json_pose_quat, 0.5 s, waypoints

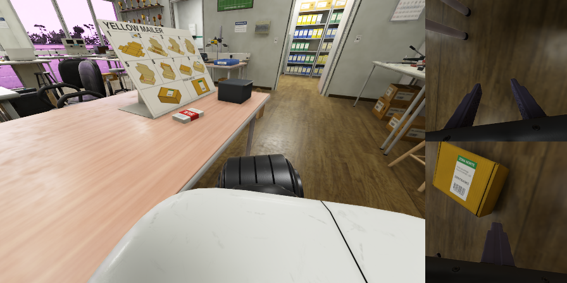R 377 -338 141, 47 -10 -88, -85 24 -48, 0. L 184 343 175, 37 -17 -91, -93 0 -38, 60. Base. Head -80 32. Camera 86 -88 1001, 15 -84 -53, -98 -17 0
{"right": {"position": [0.377, -0.338, 0.141], "rotation": [0.160, -0.587, 0.771, -0.186], "gripper": 0.000}, "left": {"position": [0.184, 0.343, 0.175], "rotation": [0.075, -0.678, 0.705, -0.195], "gripper": 0.060}, "base": [0.000, 0.000, 0.000], "head": [-1.397, 0.557]}

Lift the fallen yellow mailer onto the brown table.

{"right": {"position": [0.404, -0.429, 0.125], "rotation": [0.118, -0.466, 0.849, -0.219]}}
